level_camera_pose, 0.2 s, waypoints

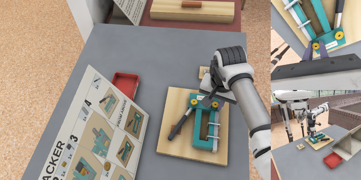R 177 687 381, 0 100 0, -88 0 47, 20. Base. Camera 741, -11 83 55, 99 13 0
R544672345500600500412500547020 B500500500

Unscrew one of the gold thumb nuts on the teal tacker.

R544672345499600501412499548035
